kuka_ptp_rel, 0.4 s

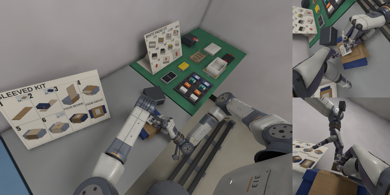R joints 37 49 -105 107 -83 -95 135, 464 -185 105, 96 15 -24, 26 -15 96, 0, tips 15 36 124, 21 48 125, 4 50 125, -13 47 122, -27 49 109. L joints 75 2 -87 79 68 -69 -10, 516 -130 123, 14 32 -94, -12 95 30, 96, tips 15 12 123, 21 -104 125, 4 -107 125, -12 -107 122, -28 -103 103. Torso joints 783. Base. Camera 358 177 789, 28 -53 -80, -77 -62 15

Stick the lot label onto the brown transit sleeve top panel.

R: PTP_REL {A1 0.13, A2 -0.05, A3 -0.38, A4 0.44, A5 -0.03, A6 -0.35, A7 -0.44}
R: GRIP(0.4)
